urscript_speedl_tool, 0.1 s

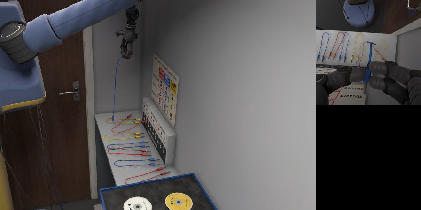R -159 635 1876, -13 99 -4, -31 0 95, 4, tips 0 -16 159, 15 11 160, -15 12 161. Base. Camera 1144, 3 45 89, 100 -6 0

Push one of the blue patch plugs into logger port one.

speedl(in_tool([0.000, 0.000, 0.000, 0.00, 0.00, 0.00]), a=5)
rq_move(255)
set_thumb([0.000, 0.000, 0.000])
set_index([0.000, 0.000, 0.000])
set_middle([0.000, 0.000, 0.000])
set_base([0.000, 0.000, 0.00])
